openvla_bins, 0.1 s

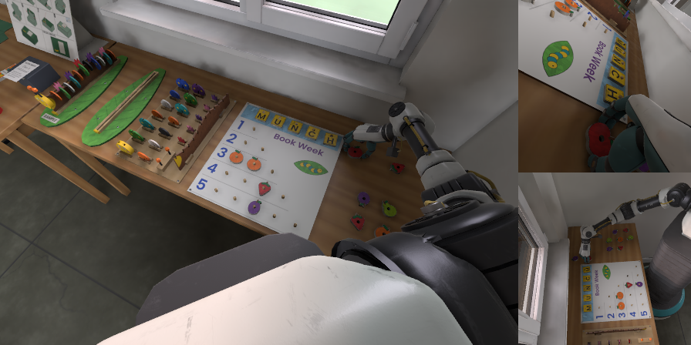R 349 -78 872, 0 49 87, -82 -50 28, 49, tips 15 13 125, 24 78 125, 6 77 125, -10 40 66, -22 39 60. Base. Camera 1497, 0 -49 -87

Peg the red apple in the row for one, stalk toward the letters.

128 128 128 128 128 128 91 129 133 127 128 126 127 128 126 127 128 128 127 129 129 126 128 128 128
